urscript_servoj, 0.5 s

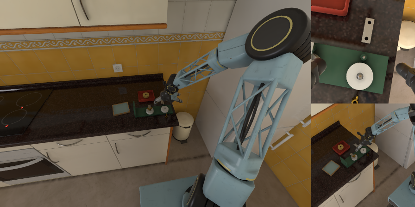R joints 42 33 50 121 114 -23 -40, 720 -2 86, 42 5 -91, 12 -99 0, 117, tips 0 -74 176, 30 125 157, 0 66 178, -30 124 157. Torso joints 508. Camera 21 189 763, 71 -12 -70, -17 -99 0
servoj([0.7401, 0.5834, 0.8763, 2.1072, 1.9818, -0.3972, -0.7001])
rq_move(59)
set_thumb([0.000, -0.074, 0.176])
set_index([0.030, 0.125, 0.157])
set_middle([0.000, 0.066, 0.178])
set_ring([-0.030, 0.124, 0.157])
set_torso([0.508])

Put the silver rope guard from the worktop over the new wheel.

servoj([0.7018, 0.7506, 0.9518, 1.8727, 2.1935, -0.7374, -0.8907])
rq_move(116)
set_thumb([0.000, -0.059, 0.175])
set_index([0.030, 0.125, 0.156])
set_middle([0.000, 0.044, 0.175])
